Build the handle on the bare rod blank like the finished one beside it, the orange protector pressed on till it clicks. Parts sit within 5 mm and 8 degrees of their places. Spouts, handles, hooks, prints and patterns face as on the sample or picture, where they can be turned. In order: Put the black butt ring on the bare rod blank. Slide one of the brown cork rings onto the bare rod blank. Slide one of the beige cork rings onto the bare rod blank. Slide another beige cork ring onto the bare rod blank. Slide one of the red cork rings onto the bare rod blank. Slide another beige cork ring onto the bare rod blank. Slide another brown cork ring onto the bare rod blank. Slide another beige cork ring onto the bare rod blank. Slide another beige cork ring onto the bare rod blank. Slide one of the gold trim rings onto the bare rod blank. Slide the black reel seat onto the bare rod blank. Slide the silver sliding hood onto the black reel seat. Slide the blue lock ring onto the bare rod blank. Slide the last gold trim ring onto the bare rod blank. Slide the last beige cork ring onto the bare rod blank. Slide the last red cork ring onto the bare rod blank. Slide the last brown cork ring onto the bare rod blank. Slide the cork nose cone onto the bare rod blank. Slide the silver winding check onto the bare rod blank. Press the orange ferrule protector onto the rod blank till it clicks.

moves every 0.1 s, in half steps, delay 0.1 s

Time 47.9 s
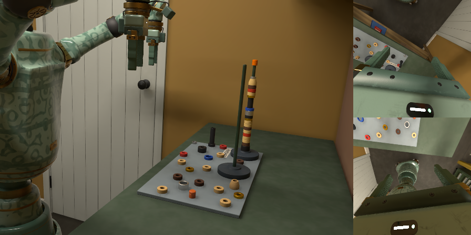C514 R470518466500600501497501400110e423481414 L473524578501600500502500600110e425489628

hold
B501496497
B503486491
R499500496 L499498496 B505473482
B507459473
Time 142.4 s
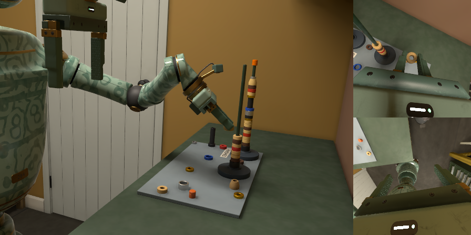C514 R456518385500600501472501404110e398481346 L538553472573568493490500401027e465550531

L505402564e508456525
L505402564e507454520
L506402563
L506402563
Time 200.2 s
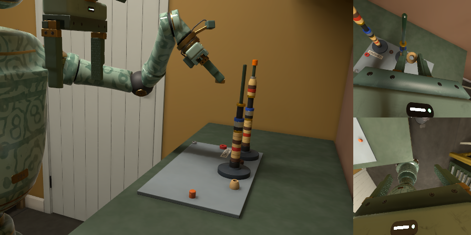C514 R456518385500600501472501404110e398481346 L533523494573568492490500401028e466538541

L535432528
L524450519e509470479
L513472510
hold
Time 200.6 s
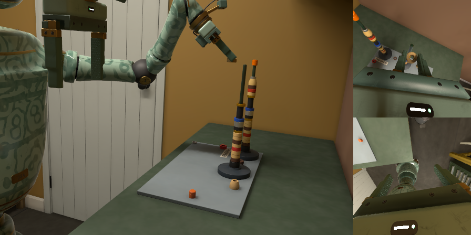C514 R456518385500600500472501404110e398481346 L541509500573568492490500401028e469528537

hold
hold
hold
L517500499
L536502496
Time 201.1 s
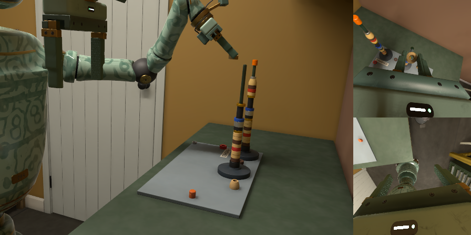C514 R456518385500600501472501404110e398481346 L541508501573568492490500401028e469527536

L543504495
L539508496
L524510498
L510512499
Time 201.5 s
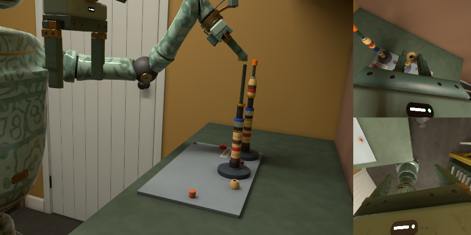C514 R457518384500600501472501404110e398481346 L549509500573568492490500401028e470525532

L503514500
L500514500
hold
L498504501
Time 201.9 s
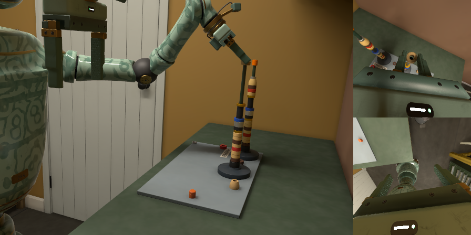C514 R456518385500600501472501404110e398481346 L551512500573568493490500401028e470527532

hold
hold
L500510500
L500524500
L500546500
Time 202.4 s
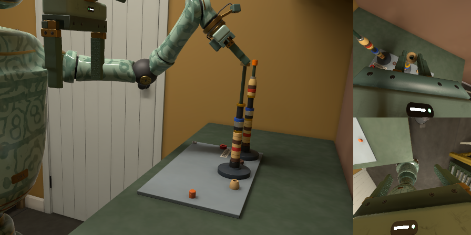C514 R456518384500600501472501404110e398481346 L551513500573568492490500401028e470528533

L501566502501500502500
L501586502
L500600500
L500596500
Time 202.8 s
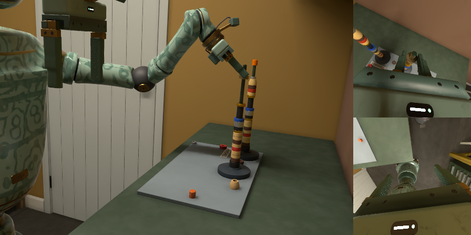C514 R456518384500600501472501404110e398481346 L551525500573568493490500401028e468536536

L500582500
L501560502500500503500
L503538500
L503520500500500503500
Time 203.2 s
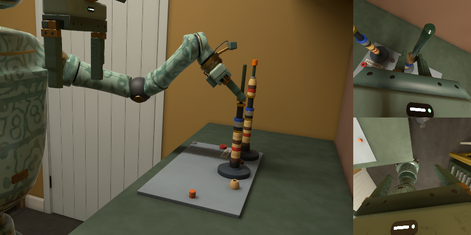C514 R456518385500600501472501404110e398481346 L551541500573568493490501401028e465545540

hold
hold
hold
L501506502501500502518
